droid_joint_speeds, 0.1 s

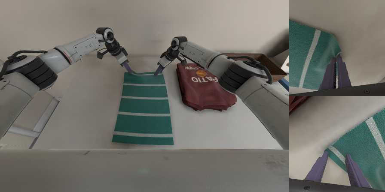R joints 75 12 -79 39 -97 64 -23, 685 -104 822, 24 26 -93, -73 68 0, 48. L joints 78 18 -80 51 -93 70 -30, 654 100 863, 17 -30 -94, 87 50 0, 5. Torso joints 355. Base. Head 0 56. Camera 141 0 1312, 56 0 -83, 0 -100 0

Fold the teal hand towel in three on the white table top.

[-0.03, -0.03, 0.00, -0.06, 0.00, -0.03, -0.03, 0.63, 0.00, -0.01, 0.00, -0.01, 0.00, 0.00, -0.01, 0.95, 0.000, 0.000, 0.000, 0.00, 0.00, 0.00]
